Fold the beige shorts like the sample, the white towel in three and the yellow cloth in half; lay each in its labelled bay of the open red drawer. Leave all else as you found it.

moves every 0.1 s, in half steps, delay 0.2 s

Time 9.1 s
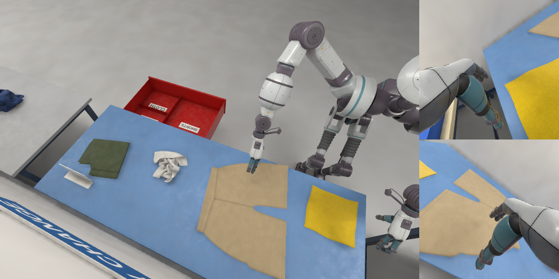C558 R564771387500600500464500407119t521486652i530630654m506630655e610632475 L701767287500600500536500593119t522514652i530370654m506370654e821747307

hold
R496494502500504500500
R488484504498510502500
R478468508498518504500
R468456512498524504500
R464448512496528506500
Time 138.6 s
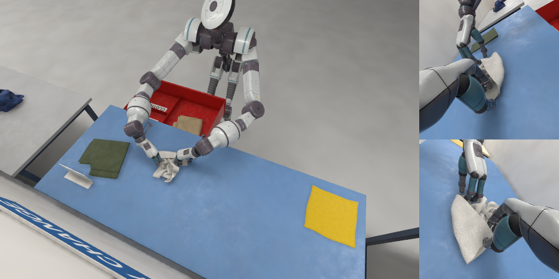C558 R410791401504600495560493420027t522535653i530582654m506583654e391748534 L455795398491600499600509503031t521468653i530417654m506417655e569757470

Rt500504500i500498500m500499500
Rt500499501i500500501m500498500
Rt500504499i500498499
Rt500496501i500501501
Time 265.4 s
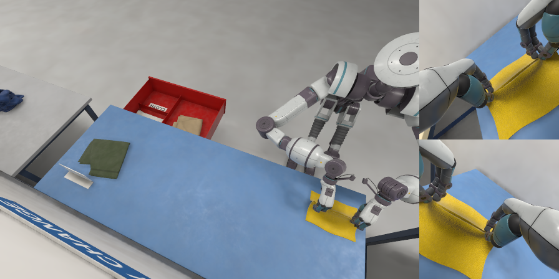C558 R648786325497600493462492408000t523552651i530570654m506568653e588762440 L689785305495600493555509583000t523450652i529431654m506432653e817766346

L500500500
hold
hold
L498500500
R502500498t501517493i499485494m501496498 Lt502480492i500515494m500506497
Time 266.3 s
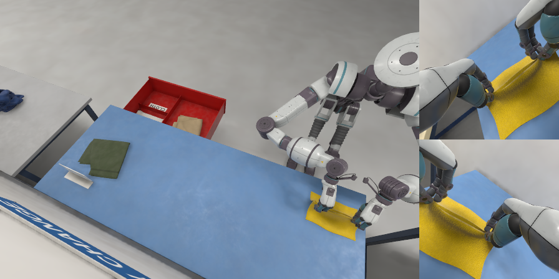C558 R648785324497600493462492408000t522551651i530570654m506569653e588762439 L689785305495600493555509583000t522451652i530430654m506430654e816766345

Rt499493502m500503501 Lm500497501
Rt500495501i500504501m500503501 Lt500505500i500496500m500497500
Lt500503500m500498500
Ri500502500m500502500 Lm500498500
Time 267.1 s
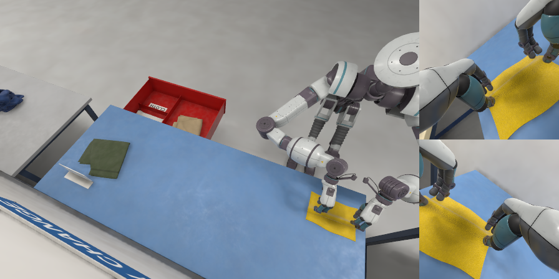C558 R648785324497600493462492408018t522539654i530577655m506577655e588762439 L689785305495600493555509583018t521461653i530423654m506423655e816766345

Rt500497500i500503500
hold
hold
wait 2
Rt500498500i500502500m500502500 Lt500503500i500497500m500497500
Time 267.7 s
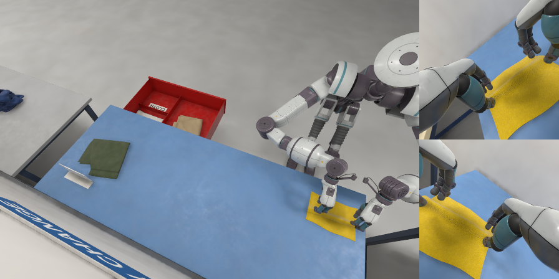C558 R648785324497600493462492408024t521536654i530580655m506580655e588762439 L689785305495600493555509583024t521464653i530420654m506420655e816766345

Rt500497500i500503500m500503500
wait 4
Rt500498500i500502500m500502500 Lt500503500i500497500m500497500
Rt500497500i500503500m500503500
hold
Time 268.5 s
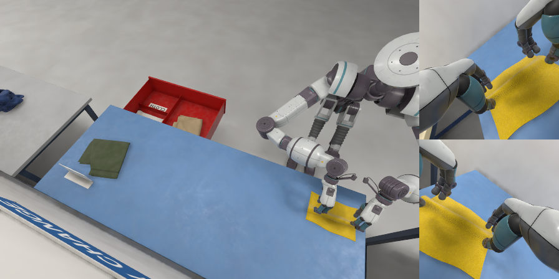C558 R648785324497600493462492408030t521533654i530583655m506583655e588762439 L689785305495600493555509583030t521467653i530417654m505417655e816766345

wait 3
Rt500498500i500502500m500502500 Lt500503501i500497501m500497500
Rt500497500i500503500m500503500
Li500498500
Lt501501500
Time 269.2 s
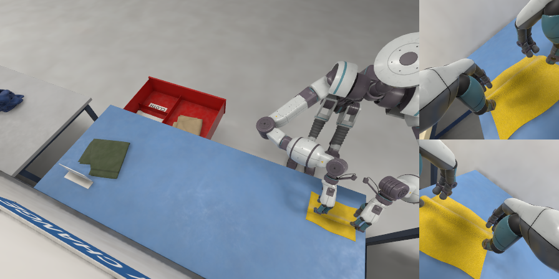C558 R648785324497600493462492408036t521530654i530587655m506586655e588762439 L689785305495600493555509583038t521471653i530413655m505413655e816766345

hold
hold
Rt501498500i500502500m500502500 Lt500502500i500498500m500498500
Rt501497500i500503500m500503500 Lt500503500i500497500m500497500
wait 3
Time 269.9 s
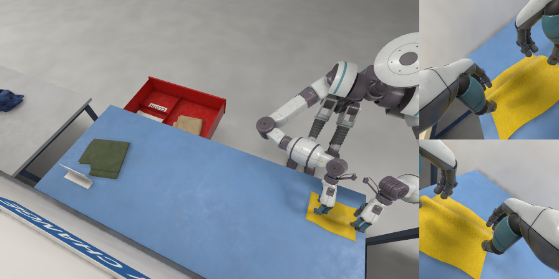C558 R648785324497600493462492408044t522526654i530591655m506591655e588762439 L689785305495600493555509583045t521474653i530410655m505409655e816766345

hold
Rt500498500i500502500m500502500 Lt500503500i500497500m500498500
Rt500497500m500503500 Lm500497500
Ri500502500
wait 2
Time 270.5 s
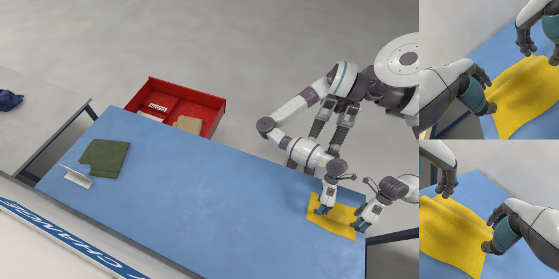C558 R648785324497600493462492408051t521522654i530594655m506594655e588762439 L689785305495600493555509583052t521478653i530406655m505406655e816766345

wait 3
R504500508i500499500m500499500e496494502 L504500508t500499500i500501500m500501500
R508500516t500502500i500497500m500498500 L508500516t500497500i500502500m500502500
R512500526t500505499m500498499 L514500526i500501500m500501500e518496504
R516500534t500509499i500495499m500497499 L520500532t501492499i500504499m501502499
R516500538t500503500i500498500m500497500 L522500536t500498500i500503500m500503500
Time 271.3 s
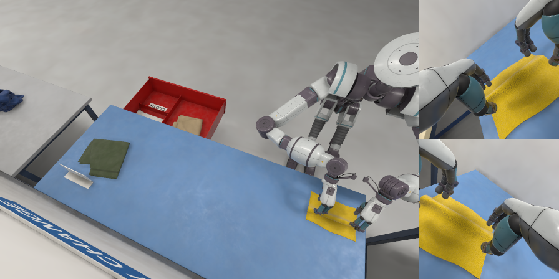C558 R649785326497600493462492408049t522523654i530592655m506593655e587762440 L690785307495600493555509583049t521476653i530407655m505407655e818766346

R518502538t500504500i500496499m500498500 L520502536502500500500t500497500i500502500m500502500
R518508534t500498500i500499500m500500501 L520508534t500490498i500506499m500504499
R516514532t500502500i500496500m500497500 L518514534t500498500i500501500m500502500
R516518532t500501500i499500500m500499500e496504514 L518518534t500499500i500504500m500505500
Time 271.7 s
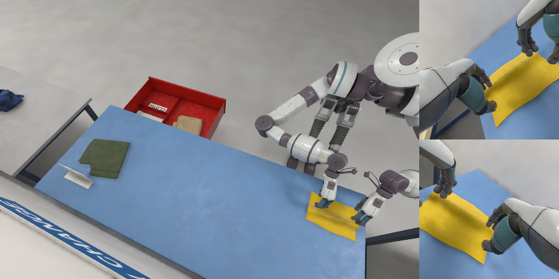C558 R652785333497600492462492408041t522528653i530589655m506590654e586763443 L694785314495600493555509583043t522473653i530410654m506409654e822766348

R514520530t500509499i500495499m500497499 L516520530i500498501m500499501
R508526520t499500500i500499500m500499500 L512528520t501492498i500505499m500502499
R504536510t500501500 L506536508t500500501i500501500m500502500
R502536502t501507498i500496499m500496499 L500534502t500497500i500503500e506506508
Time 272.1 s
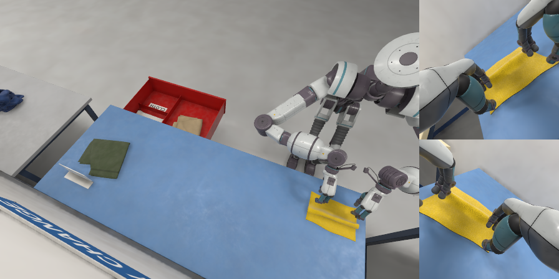C558 R656789341497600493462492408033t522533653i530585654m506588654e586765447 L698789321495600493555509583036t521469653i530413654m506412654e827769351

R500526500t500499500i500500501m500499500 L500524500t500492498i500506499m500504499
R500510500t500501500i500499500 L500512500t500502500i500499500m500499500
Rt499495502i500503501m500500501 Li500498501m500500501
Rt500497501i500501500 Lm500499501
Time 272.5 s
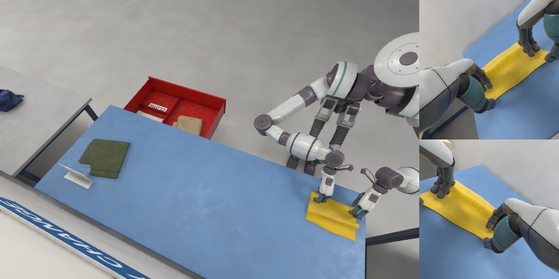C558 R656795341497600493462492408029t522535652i530584654m506586654e586767449 L698795322495600493555508583025t522462652i530418654m506416654e828770353

hold
R500502500
R500506500 L500506500t500501500
R500512500 L500510500500500498500
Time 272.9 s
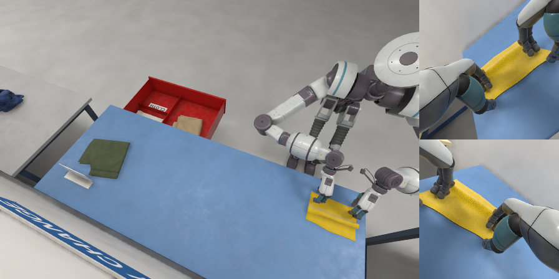C558 R656795341497600493462492408034t521531653i530585655m506586655e586767449 L698795322495600493555508583034t522468653i530414655m506415655e828770353

R500512500 L500512500
R500508500 L500508500
L500510500
hold
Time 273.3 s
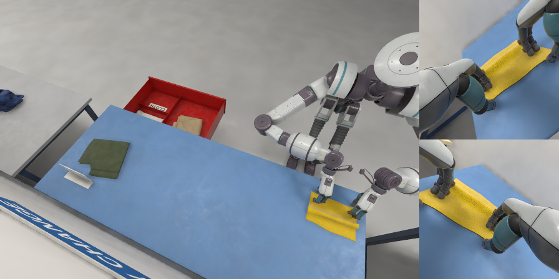C558 R656796341497600493462492408034t521531653i530585655m506586655e586768449 L698796322496600493555508583034t521469653i530414655m506415655e828770353

R498508498 L500508498t500501501
Rt500498500 Lt500502501
hold
Rt500501500i500499500m500498500 Lt500500501i500502500m500502500
R498506498t500503500i500498500 L498508498t500498500i500503500m500501500
R498506496t501509499i500494499m500497499 L498506496498500502500t500493499i500506499m500503500
Rt502516496i500490497m500495498 L498508496t501487497i500509498m500505499
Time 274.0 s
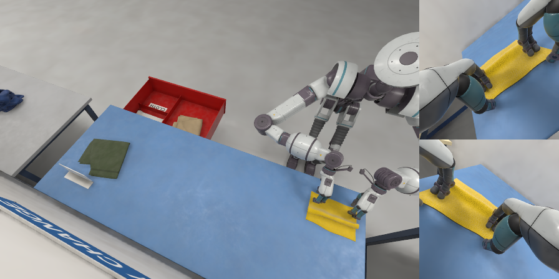C558 R656797341497600493462493408032t521532653i530584655m506584655e587768449 L698796322496600494555507583032t521468654i530416655m506416655e828770353

R496508494498500502500t502524493i500485496m500492497 L498508496496500502500t502483496i500511497m500506498
R496506494496500502500t502521493i500487496m500492497 L498506496t502483495i500511497m500506498
R498502496496500502500i500491498m500494499 L498504496496500502500t501486496i500509497m500505498
R500502498496500502500i499492498m500496500 L498504496496500502500m500504499
